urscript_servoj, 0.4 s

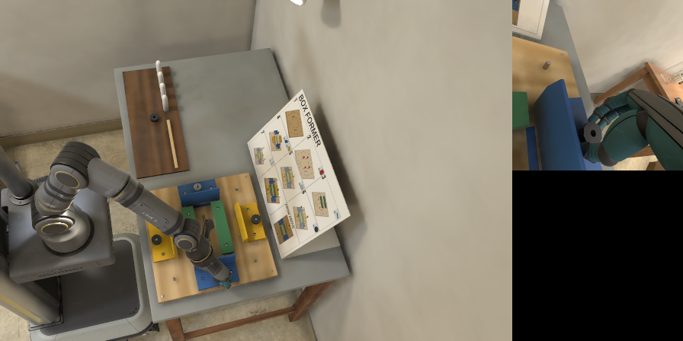R joints -2 19 -32 111 -13 22 38, 460 -238 55, -3 4 -100, 60 -80 -5, 26, tips 12 20 104, 20 58 105, 5 59 105. Torso joints 431. Base. Camera 354 -593 1375, 20 44 -88, 97 -24 9
servoj([-0.0304, 0.3368, -0.5594, 1.9455, -0.2270, 0.3802, 0.6640])
rq_move(174)
set_thumb([0.012, 0.020, 0.104])
set_index([0.020, 0.058, 0.105])
set_middle([0.005, 0.059, 0.105])
set_torso([0.431])
set_base([0.000, 0.000, 0.0000])

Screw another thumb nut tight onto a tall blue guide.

servoj([-0.0753, 0.3579, -0.5989, 1.9247, -0.2407, 0.4262, 0.7497])
rq_move(154)
set_thumb([0.013, 0.018, 0.104])
set_index([0.020, 0.061, 0.105])
set_middle([0.005, 0.061, 0.105])
set_base([0.000, 0.000, 0.0003])
